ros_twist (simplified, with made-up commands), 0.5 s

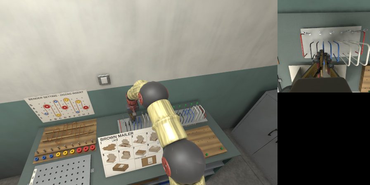R 707 48 1006, 0 0 -100, 0 -100 0, 3. Base. Camera 62 171 1897, 72 -19 -67, -25 -97 0

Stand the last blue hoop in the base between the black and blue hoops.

twist: {linear: {x: -0.002, y: -0.001, z: -0.007}, angular: {x: 0.00, y: 0.00, z: 0.00}}
gripper: {position: 0.000}
cmd_vel: {linear: {x: 0.000, y: 0.000}, angular: {z: 0.000}}
